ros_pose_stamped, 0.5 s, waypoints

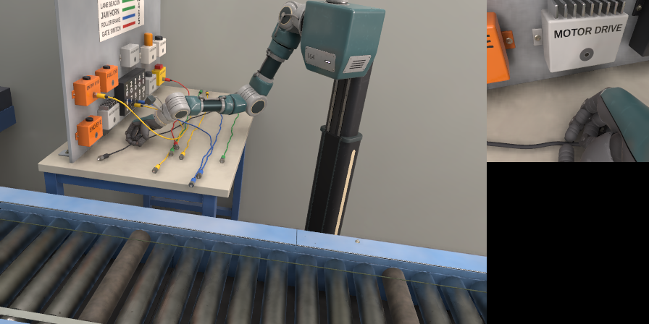R 601 -336 849, 53 11 -84, 20 -98 0, 0, tips 18 37 106, 19 57 108, 6 44 74, -10 40 66, -21 39 59. Base. Camera 1139 989 1486, -56 -71 -43, -81 58 9
pose: {position: {x: 0.6013, y: -0.3364, z: 0.8489}, orientation: {x: -0.955, y: -0.094, z: -0.281, w: 0.029}}
gripper: {position: 0.0000}
thumb: {thumb_x: 0.0181, thumb_y: 0.0369, thumb_z: 0.1064}
index: {index_x: 0.0186, index_y: 0.0566, index_z: 0.1080}
middle: {middle_x: 0.0062, middle_y: 0.0435, middle_z: 0.0741}
ring: {ring_x: -0.0099, ring_y: 0.0402, ring_z: 0.0663}
little: {little_x: -0.0212, little_y: 0.0388, little_z: 0.0594}
base: {forward: 0.0000, left: 0.0000, turn_left: 0.000}

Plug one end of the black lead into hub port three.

pose: {position: {x: 0.6015, y: -0.3366, z: 0.8470}, orientation: {x: -0.954, y: -0.094, z: -0.283, w: 0.031}}
gripper: {position: 0.0005}
thumb: {thumb_x: 0.0172, thumb_y: 0.0435, thumb_z: 0.1065}
index: {index_x: 0.0197, index_y: 0.0493, index_z: 0.1074}
middle: {middle_x: 0.0061, middle_y: 0.0439, middle_z: 0.0734}
ring: {ring_x: -0.0099, ring_y: 0.0402, ring_z: 0.0665}
little: {little_x: -0.0211, little_y: 0.0387, little_z: 0.0598}
base: {forward: 0.0001, left: -0.0001, turn_left: 0.000}
